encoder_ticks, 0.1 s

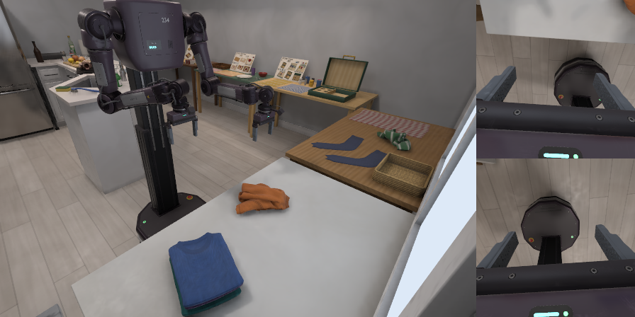R joints -6 4 -27 115 1 -108 27, 365 -77 249, 0 0 -100, 0 -100 0, 110. L joints 14 4 0 82 31 -98 -32, 513 288 195, 0 0 -100, 0 -100 0, 110. Torso joints 945. Base. Camera 1175 -565 691, -60 62 -51, 71 71 2
1976,2088,1741,3359,2055,820,2350,110,2212,2094,2047,2982,2406,937,1683,110,945,0,0,2048

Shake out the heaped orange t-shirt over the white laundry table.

1983,2083,1744,3348,2055,819,2347,110,2222,2092,2050,2967,2403,941,1682,110,945,21,10,2048
